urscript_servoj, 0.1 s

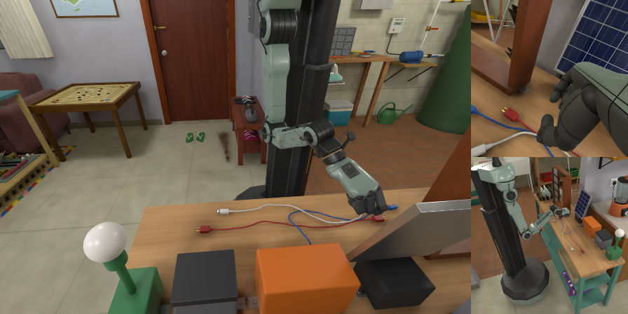R joints -61 3 119 17 -74 5, 251 505 74, -20 30 -93, 44 88 19, 15, tips 22 32 128, 23 81 131, 8 53 89, -14 48 80. Torso joints 560. Base. Camera 837 583 557, -57 -62 -55, -73 68 -1
servoj([-1.0619, 0.0492, 2.0821, 0.2957, -1.2912, 0.0822])
rq_move(221)
set_thumb([0.022, 0.032, 0.128])
set_index([0.023, 0.081, 0.131])
set_middle([0.008, 0.053, 0.089])
set_ring([-0.014, 0.048, 0.080])
set_torso([0.560])
set_base([0.000, 0.000, 0.0000])

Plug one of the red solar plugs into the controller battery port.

servoj([-1.1025, 0.0446, 2.0678, 0.2612, -1.3057, 0.2582])
rq_move(222)
set_thumb([0.022, 0.032, 0.129])
set_index([0.023, 0.080, 0.131])
set_base([0.000, 0.000, -0.0001])
